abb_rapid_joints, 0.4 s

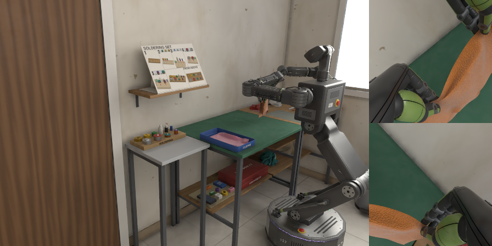R joints 105 48 -95 107 -104 67 -134, 525 -165 201, -1 0 -100, 96 29 -1, 0, tips 15 37 125, 22 51 126, 4 51 127, -13 47 122, -28 49 110. L joints 92 14 -80 110 57 -104 93, 449 -22 187, 2 1 -100, -100 -7 -2, 0, tips 15 -37 126, 20 -52 126, 4 -52 127, -13 -47 122, -28 -49 109. Torso joints 361. Base. Camera -831 1789 711, 73 -60 -31, -63 -77 0
T_ROB_R: MoveAbsJ [105.3,48.5,-94.7,106.6,-103.7,66.7,-134.5], vmax, fine, tool0;
T_ROB_R: g_MoveTo 0.0;
T_ROB_R: Set_thumb [15.4,37.3,125.0];
T_ROB_R: Set_index [22.1,50.9,125.7];
T_ROB_R: Set_middle [4.0,51.2,126.8];
T_ROB_R: Set_ring [-12.6,46.5,121.8];
T_ROB_R: Set_little [-28.1,49.0,109.7];
T_ROB_L: MoveAbsJ [92.1,13.9,-80.1,110.1,56.8,-104.1,92.6], vmax, fine, tool0;
T_ROB_L: g_MoveTo 0.0;
T_ROB_L: Set_thumb [14.7,-37.2,125.8];
T_ROB_L: Set_index [19.8,-51.9,126.0];
T_ROB_L: Set_middle [3.9,-51.9,126.7];
T_ROB_L: Set_ring [-12.7,-47.3,121.7];
T_ROB_L: Set_little [-27.6,-49.3,109.2];
Set_torso [360.5];
Set_base [0.0,0.0,0.0];

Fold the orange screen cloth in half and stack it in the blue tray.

T_ROB_R: MoveAbsJ [105.3,48.2,-94.7,106.5,-103.8,66.8,-134.3], vmax, fine, tool0;
T_ROB_R: Set_thumb [16.9,57.9,117.3];
T_ROB_R: Set_index [20.2,39.6,121.0];
T_ROB_R: Set_middle [4.6,43.5,123.1];
T_ROB_R: Set_little [-27.9,49.8,109.6];
T_ROB_L: MoveAbsJ [92.0,14.1,-80.1,110.3,56.8,-104.1,92.6], vmax, fine, tool0;
T_ROB_L: Set_thumb [17.3,-61.5,117.0];
T_ROB_L: Set_index [19.5,-38.8,121.1];
T_ROB_L: Set_middle [4.7,-44.2,122.8];
T_ROB_L: Set_little [-27.7,-49.5,109.2];
Set_base [-0.4,15.9,6.5];
